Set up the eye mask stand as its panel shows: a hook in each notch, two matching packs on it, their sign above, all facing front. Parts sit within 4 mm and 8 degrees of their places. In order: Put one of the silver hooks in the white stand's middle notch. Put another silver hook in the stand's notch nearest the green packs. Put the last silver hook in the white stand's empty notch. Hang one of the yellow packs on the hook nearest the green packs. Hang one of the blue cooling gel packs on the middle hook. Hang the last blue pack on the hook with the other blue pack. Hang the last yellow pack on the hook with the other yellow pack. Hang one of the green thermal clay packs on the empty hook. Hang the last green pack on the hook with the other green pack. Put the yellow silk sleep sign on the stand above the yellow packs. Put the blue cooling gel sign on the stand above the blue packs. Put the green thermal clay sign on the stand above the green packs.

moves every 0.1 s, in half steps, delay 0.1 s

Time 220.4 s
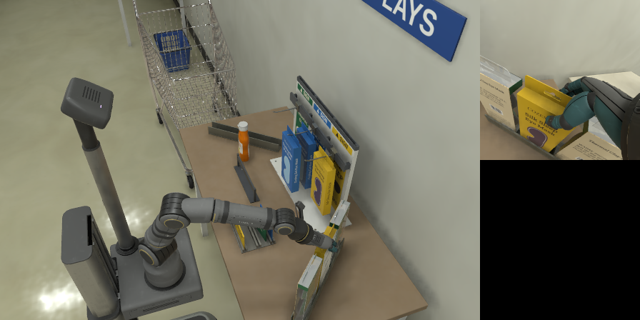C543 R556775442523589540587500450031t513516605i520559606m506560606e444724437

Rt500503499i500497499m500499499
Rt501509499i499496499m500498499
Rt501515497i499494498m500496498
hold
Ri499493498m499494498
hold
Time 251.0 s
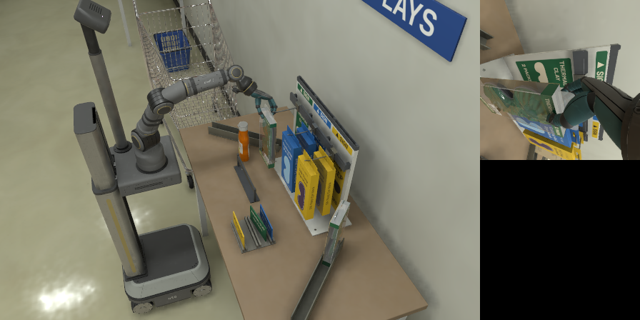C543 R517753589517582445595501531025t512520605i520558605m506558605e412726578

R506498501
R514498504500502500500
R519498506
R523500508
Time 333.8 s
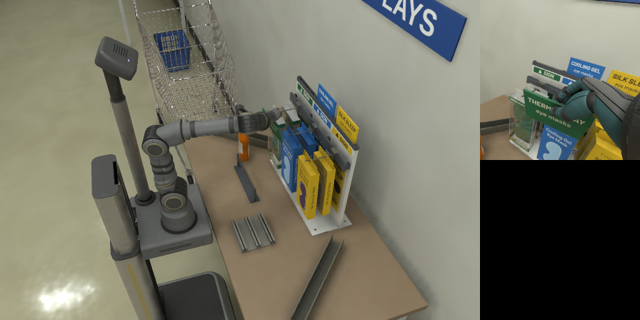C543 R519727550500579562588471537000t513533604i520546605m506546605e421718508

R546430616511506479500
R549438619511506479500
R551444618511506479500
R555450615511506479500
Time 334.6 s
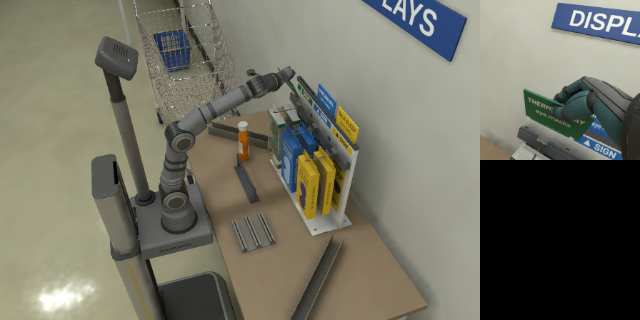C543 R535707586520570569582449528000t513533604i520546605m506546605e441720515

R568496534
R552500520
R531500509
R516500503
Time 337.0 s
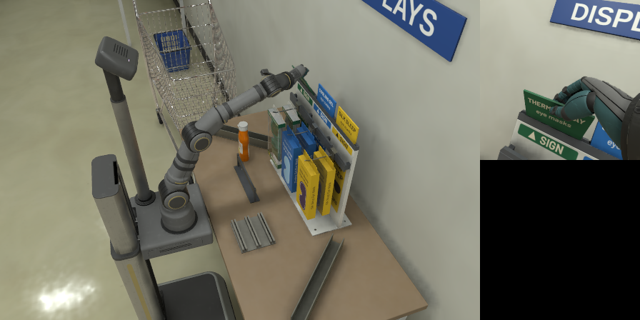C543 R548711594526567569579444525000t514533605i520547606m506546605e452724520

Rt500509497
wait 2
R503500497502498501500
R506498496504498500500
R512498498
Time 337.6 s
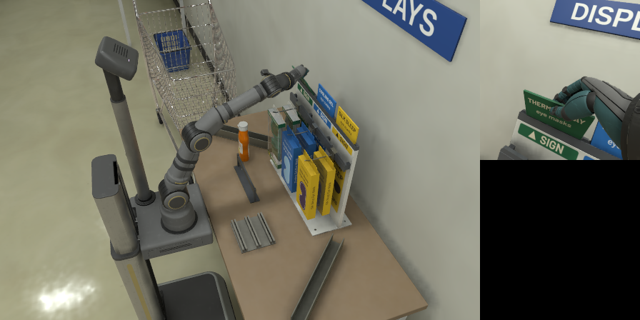C543 R548712594526567569579444525000t513533605i520546606m506546605e452724520

R516496503502498501500
R522494505
R524494506
R525496507
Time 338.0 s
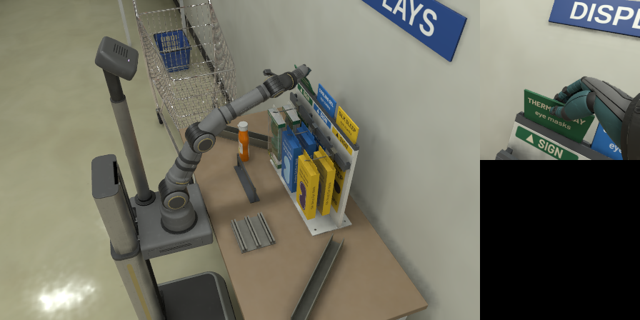C543 R551711595525566570579444525000t514533605i520547606m506546605e455726521

R524500506
R524504506
R522506505
R518508503i499493498m499497499
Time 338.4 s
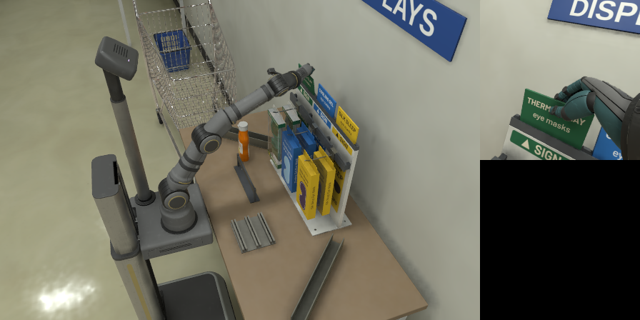C543 R554711596525567570579444525001t514533605i520548606m506545605e460729523

R514508502501500498500
R508506501
hold
hold
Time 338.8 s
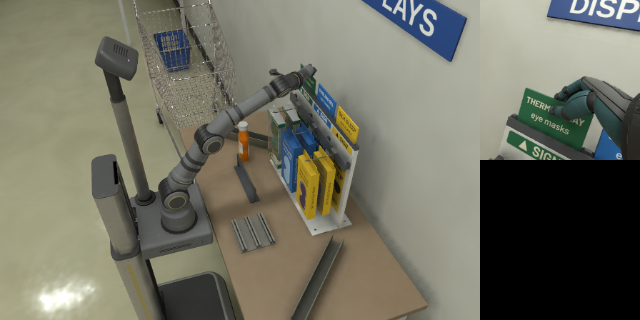C543 R556712596525566570579444525001t516533605i521549607m505544605e462731524

Rt497509496m500499499
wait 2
R504502500
Rt497507498i498494498m500499500
Rt499502499i499498499
Rt500499500i500501500m500501500
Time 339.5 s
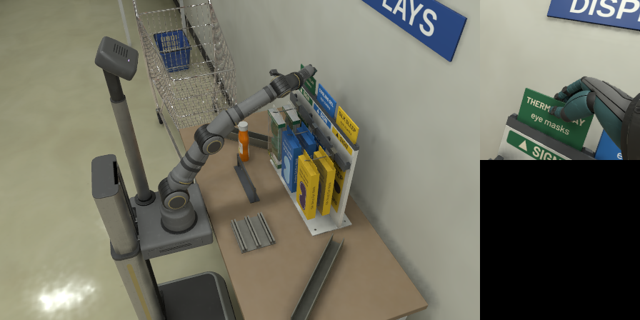C543 R556712596525566571579444525002t515533604i521549607m505545605e462731524

Rt500499500i500501500m500502500
Rt500498500i500502500m500503500
Rt500498500i500502500m500503500
Rt499494500i500506499m500506500
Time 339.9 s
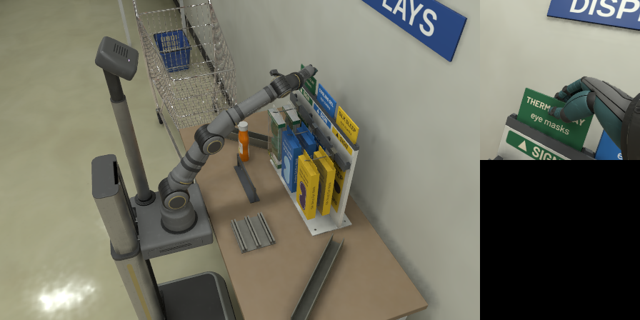C543 R557713597525566570579443525006t516531604i521551607m505547605e462731524

Rt498488500i499510499m500511500
Rt498490500i499508499m500510500
Rt498494500i499504499
hold
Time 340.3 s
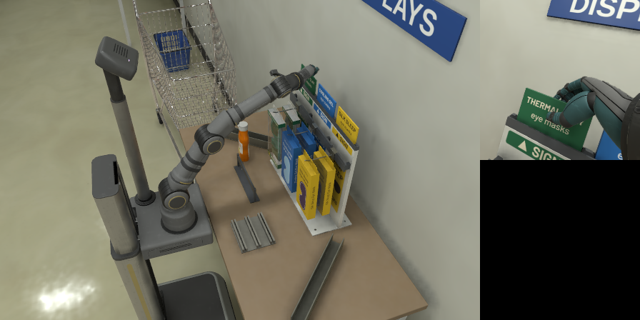C543 R557713597525566571579443525025t514521604i520560606m505557605e462731524

Ri500499500
hold
hold
hold
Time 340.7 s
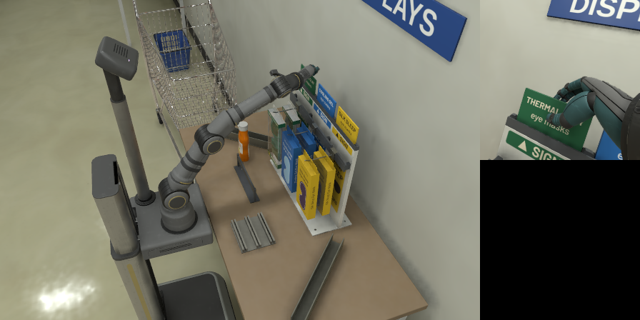C543 R557713597525566571579443525026t513520604i520559605m505558605e462731524

hold
hold
R501496498501500498500
R501492498502500496500
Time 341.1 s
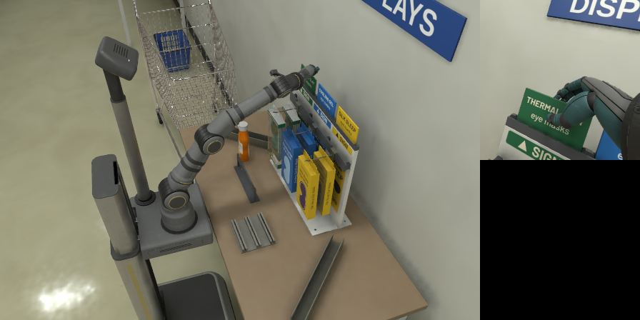C543 R557713597525566571579443525026t513520604i520559605m505558605e462731524

R501486498503500493500
R501484498505500489500
R499480497506500485500
R497476497505500483500
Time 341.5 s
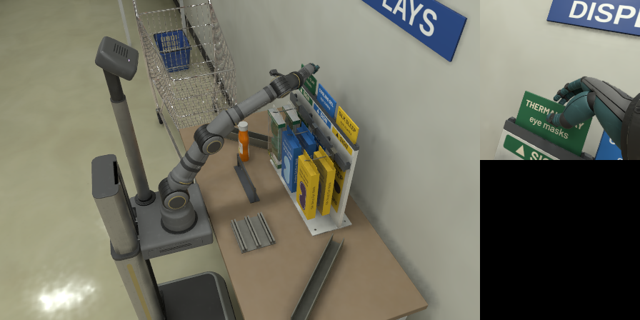C543 R557711597528564572576440524026t513520604i520559605m505558605e462731524

R493472495507500479500
R485472494508500477500
R464478487
R443488480502500494500
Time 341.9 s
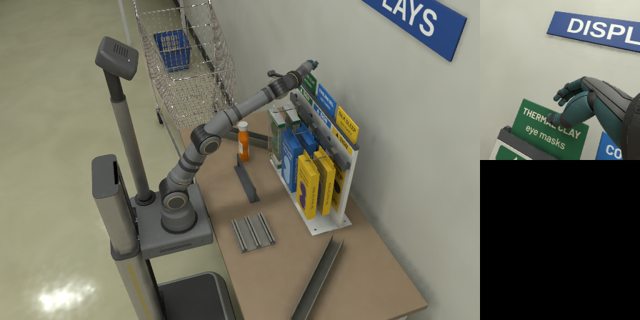C543 R556706596535557574569430522026t513520604i520559605m505558605e459728521

R424496474498500504500
R416500472497500507500
R408502471497500507500
R401504472498500506500
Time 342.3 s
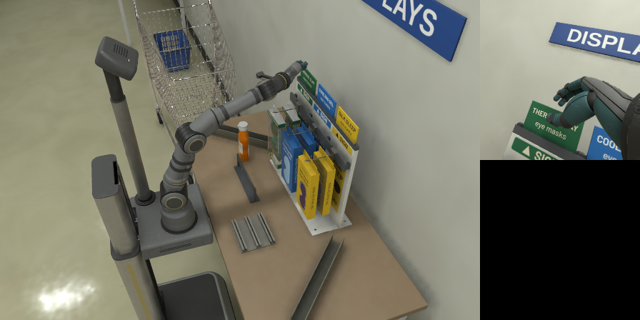C543 R544705592535558574569431521026t513520604i520559605m505558605e447722515

R391508470
R386510470
R391510470
R402510475
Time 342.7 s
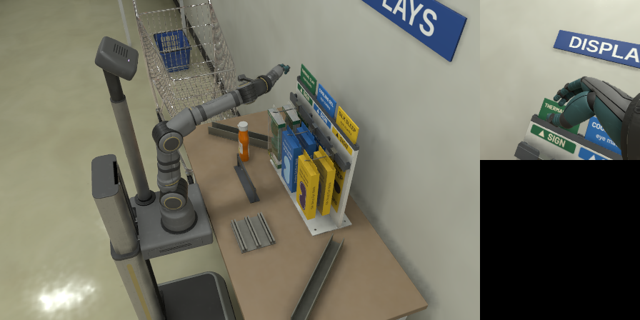C543 R526706588534558574570432522026t513520604i520559605m505558605e428718513

R425508481
R449506487
hold
R491502496
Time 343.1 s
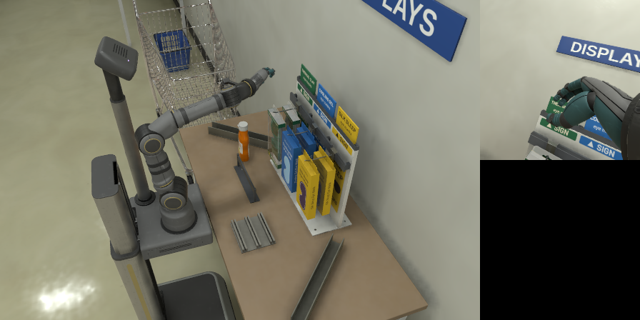C543 R514708585534559574570432522026t513520604i520559605m505558605e414719511

hold
hold
hold
hold
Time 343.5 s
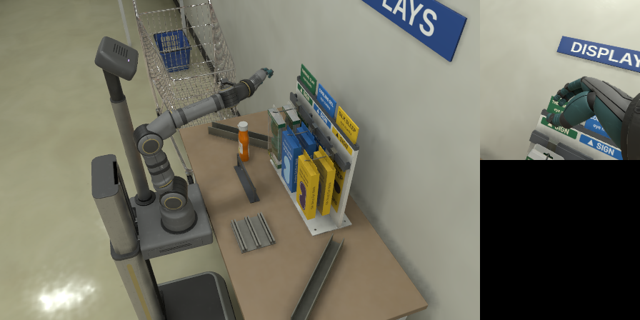C543 R513708585534559573570432522026t513520604i520559605m505558605e412719511

hold
hold
hold
hold
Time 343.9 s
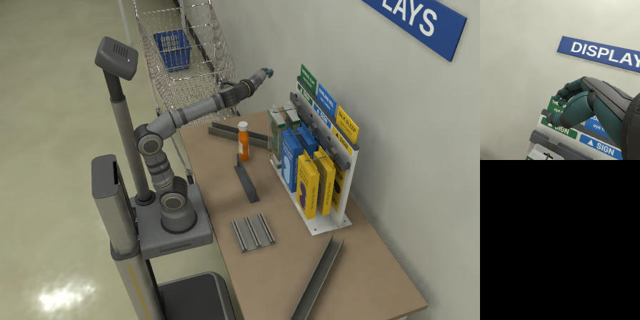C543 R513708585534559573570432522026t513520604i520559605m505558605e412719511

done
